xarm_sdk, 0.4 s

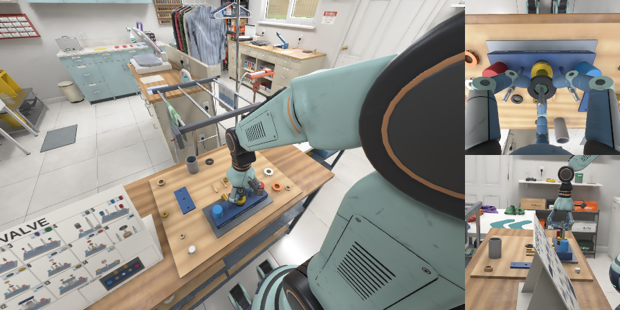R 297 -34 132, 0 0 -100, 51 86 0, 39, tips 0 -29 132, 24 12 132, -24 12 132. Base. Camera 43 165 634, 60 -39 -69, -55 -84 0
arm.set_servo_cartesian([296.5, -33.5, 132.1, -180.0, -0.1, 149.3])
arm.set_gripper_position(234)
arm.move_thumb(0.0, -28.8, 132.4)
arm.move_index(23.9, 12.1, 131.7)
arm.move_middle(-23.9, 12.5, 131.5)
base.move(0.0, 0.0, 0.0)

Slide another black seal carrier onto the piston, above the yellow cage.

arm.set_servo_cartesian([296.5, -33.6, 104.9, -180.0, -0.1, 149.3])
arm.set_gripper_position(146)
arm.move_thumb(0.0, -18.8, 127.4)
arm.move_index(10.1, 4.4, 123.9)
arm.move_middle(-10.6, 4.8, 124.4)
base.move(-0.1, 0.2, 0.0)
